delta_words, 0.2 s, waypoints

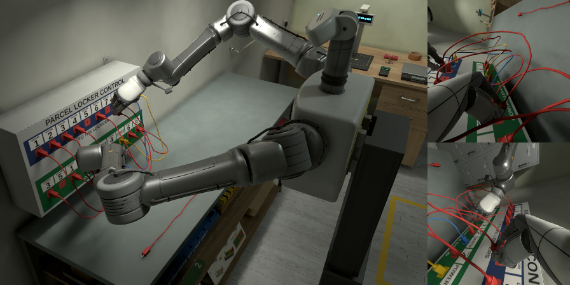R -328 684 1212, -57 77 28, -47 -3 -88, 2, tips 17 39 134, 17 64 135, 7 49 67, -11 46 60. L -401 849 1073, -55 77 31, -46 3 -89, 2, tips 16 -37 134, 17 -63 136, 7 -49 67, -11 -47 60. Base. Camera 1028, 2 56 83, 100 -3 0

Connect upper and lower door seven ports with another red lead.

R left 12 away 6 close 2t502516495i502485495r500499501 L left 11 down 2 away 5 tipaway 0 close 2t501483494i503518493m500500501r500500500 B500499500
